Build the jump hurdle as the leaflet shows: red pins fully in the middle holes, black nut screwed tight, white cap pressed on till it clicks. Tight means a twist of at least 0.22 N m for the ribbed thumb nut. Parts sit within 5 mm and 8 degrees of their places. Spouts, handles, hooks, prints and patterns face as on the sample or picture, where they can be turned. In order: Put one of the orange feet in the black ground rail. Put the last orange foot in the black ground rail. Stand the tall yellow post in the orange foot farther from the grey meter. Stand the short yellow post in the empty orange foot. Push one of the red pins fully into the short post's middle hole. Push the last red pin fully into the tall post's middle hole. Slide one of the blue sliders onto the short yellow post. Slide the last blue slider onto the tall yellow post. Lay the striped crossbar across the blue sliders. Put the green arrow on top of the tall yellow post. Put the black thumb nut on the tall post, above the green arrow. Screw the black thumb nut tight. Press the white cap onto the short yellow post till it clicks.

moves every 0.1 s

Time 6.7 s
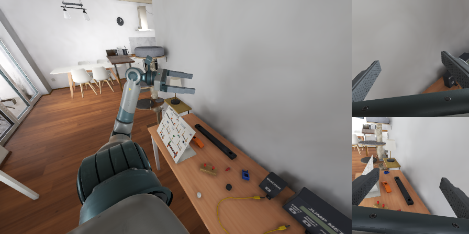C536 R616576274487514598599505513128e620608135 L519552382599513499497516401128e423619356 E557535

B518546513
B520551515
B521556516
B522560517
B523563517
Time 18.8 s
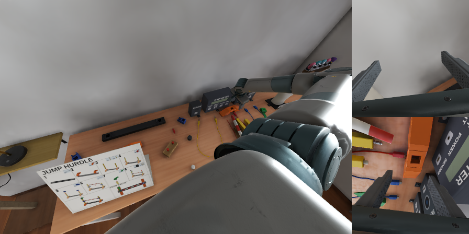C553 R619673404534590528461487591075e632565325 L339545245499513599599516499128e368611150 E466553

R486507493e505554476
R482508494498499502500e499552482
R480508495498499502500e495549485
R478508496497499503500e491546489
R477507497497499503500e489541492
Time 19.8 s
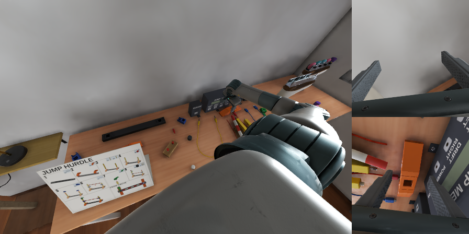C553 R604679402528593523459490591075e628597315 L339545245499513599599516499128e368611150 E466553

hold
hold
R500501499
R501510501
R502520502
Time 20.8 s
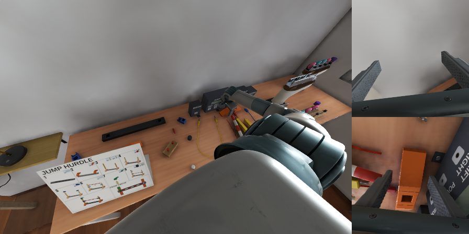C553 R605693404528593522459490591075e623606315 L339545245499513599599516499128e368611150 E466553

hold
hold
R500500499501500500460
R500500499500500500460
R500499499500500500460
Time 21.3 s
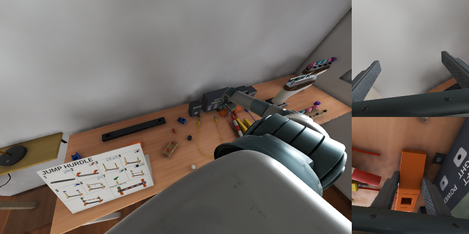C553 R605694404528593523459490591046e622607315 L340545245499513599599516499128e368611150 E466553

R501499499500500500490
R501499500500500501490
R501499500500500501490
hold
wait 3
R500490499
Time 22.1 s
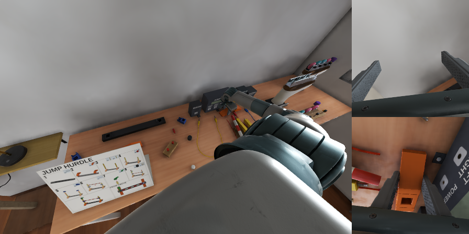C553 R606694404527593523459490591046e622607315 L340545245499513599599516499128e368611150 E466553

R500479500
R501463501500499500500
R499451500e514472504
R493441495500496499500e517465503
R485437488499494500500e518463501
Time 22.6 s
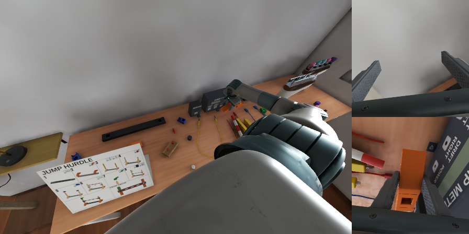C553 R604677404526594524456490589046e627598316 L340545245499513599599516499128e368611150 E466553

R475441478498489500500e518464498
R465448470497486500500e515471496
R457459462496482500500e512480494
R452469457496479500500
R449478454496477500500
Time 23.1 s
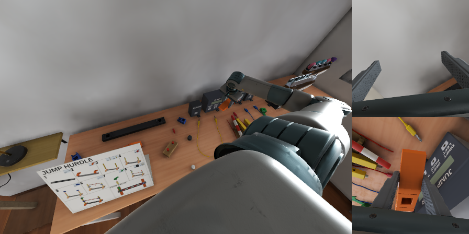C553 R588659391521594525437493577046e634587314 L339545245498513599599516499128e368611150 E466553

R446483452497476500500
R444487454497476500500
R442489457497476500500
R443492463498478500500e491486523
R447494469498480500500e487493525
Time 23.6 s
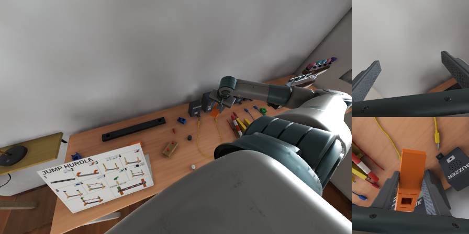C553 R567654375513595528417496555046e633581318 L339545245498513599599516499128e368611150 E466553

R449496475499481501500e483514519
R450497479499482501500e477531516
R449498482499482501500e472543514
R445499485500481500500
R438500488500479500500
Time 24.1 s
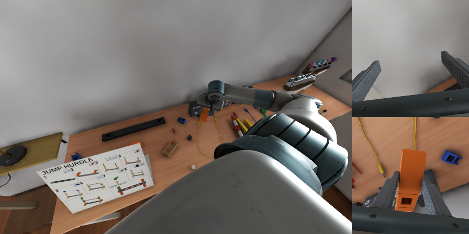C553 R544653366505596529404496529046e624593325 L339545245498513599599516499128e368611150 E466553

R431501491501477500500
R427502494501476500500e443539530
R426504497502476500500e441528532
R426504498503476500500e442518533
R427506499503476500500e442515530
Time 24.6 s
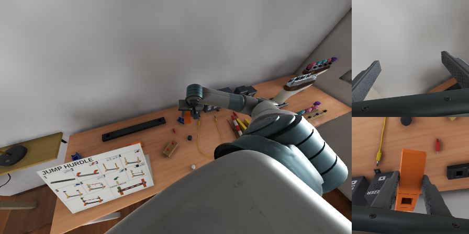C553 R517655364497595530400497498046e601609336 L340545245498513599599516499128e368611150 E466553

R428509499503477500500e442518523
R430515500503479499500
R433522502503482500500
R438530504503486500500
R444539506502490500500
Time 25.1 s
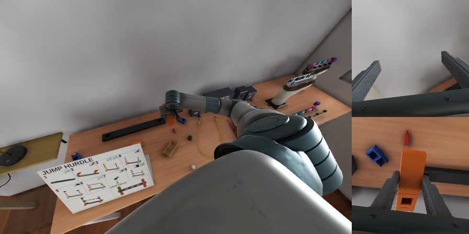C553 R485664365489594532405500468046e578618344 L340545244498513599599516499128e368611150 E466553

R453545508
R463548509
R474544508e477519489
R484535506e485515490
R492524505e492511492
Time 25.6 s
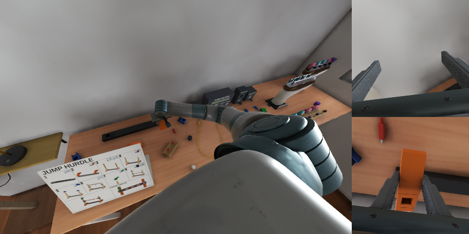C553 R472682369488594532406500465046e565626341 L340545244499513599599516499128e369611150 E466553

R497513503
hold
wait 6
R502499500
hold
hold
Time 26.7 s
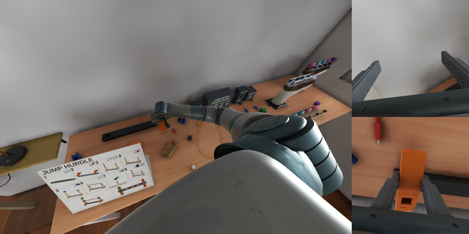C553 R471684369488594532406500465046e564627340 L340545244499513599599516499128e368611150 E466553

hold
R502501500502499501500
R502504501503499501500
R502506501503500501500
R502507501
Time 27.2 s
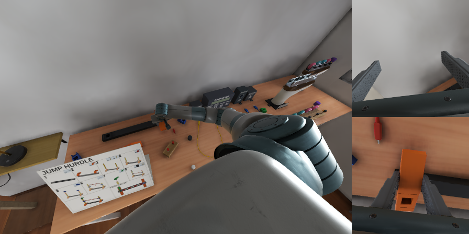C553 R471686370487593534406500465046e565628339 L340545244499513599599516499128e368611150 E466553

R501508501
R501510500
R501513500
R501516500
R501516500
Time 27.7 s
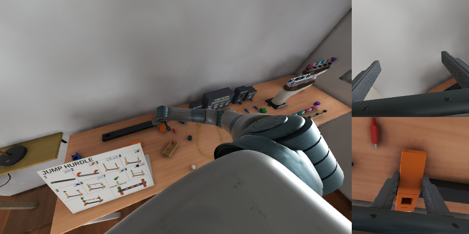C553 R471692370487593535406500465046e565629338 L340545244499513599599516499128e368611150 E466553

R501513500
R501508500
hold
hold
hold
hold
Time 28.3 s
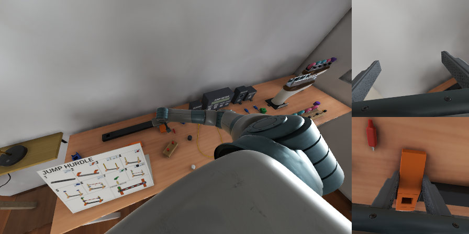C553 R471694370487593535406499465046e565630338 L340545244499513599599516499128e368611150 E466553

R502502500500500499523
hold
hold
R501499499
hold
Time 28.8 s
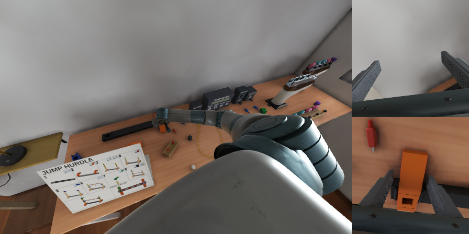C553 R471694370487593534406500465069e565630337 L340545244499513599599516499128e368611150 E466553

hold
hold
hold
R502489499
R504479497500500501500
R512466496499502502500e512492505
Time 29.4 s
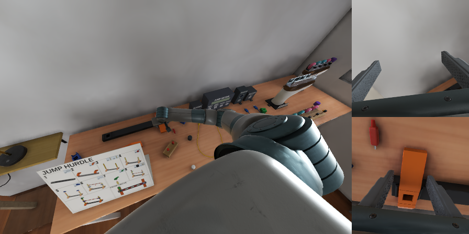C553 R472691369487593535406500465069e565629338 L340545244499513599599516499128e369611150 E466553

R518462494497505503500
R514469497494510505500
R503482499492515507500
R489493499490518508500
R478499496489519509500
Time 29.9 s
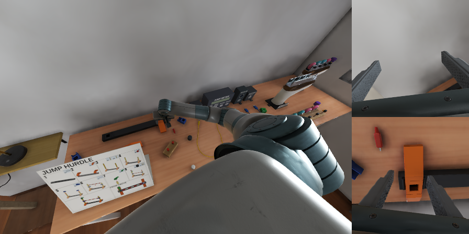C553 R473681368485595528402489483069e568627339 L340545244499513599599516499128e368611150 E466553

R473500490488520509500
R472499484488520508500
R473497480488520507500e471517488
R474496479488520507500e471517486
R475496477488520506500
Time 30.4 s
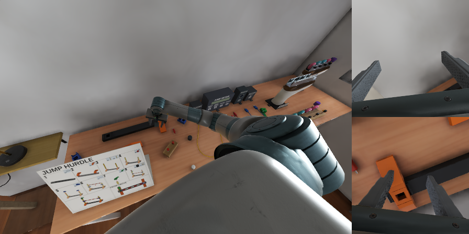C553 R463681363481597517403479511069e557634335 L340545244499513599599516499128e368611150 E466553

R476495477488520506500e475509492
R477494476487520505500e478504497
R477494476487520505506e479503498
R477494475487520504500e480500501
R478493474487520504500e480501500
